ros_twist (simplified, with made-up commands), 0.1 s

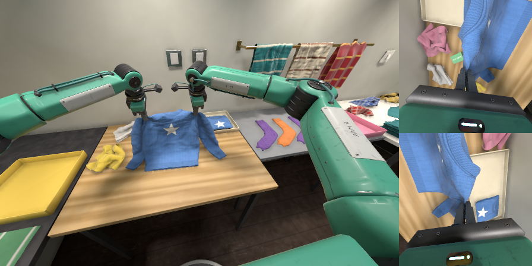R 723 -120 1002, 28 0 -96, 96 0 28, 3. L 723 123 1002, 28 -1 -96, -96 0 -28, 4. Base. Head -12 38. Camera 141 -18 1341, 76 -16 -62, -21 -98 0

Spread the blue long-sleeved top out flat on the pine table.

right_twist: {linear: {x: 0.023, y: -0.013, z: 0.114}, angular: {x: -0.01, y: -0.22, z: 0.00}}
right_gripper: {position: 0.001}
left_twist: {linear: {x: 0.020, y: -0.007, z: 0.121}, angular: {x: 0.00, y: -0.22, z: 0.01}}
left_gripper: {position: 0.001}
cmd_vel: {linear: {x: 0.000, y: 0.000}, angular: {z: 0.00}}
head: {pan: 0.00, tilt: 0.00}
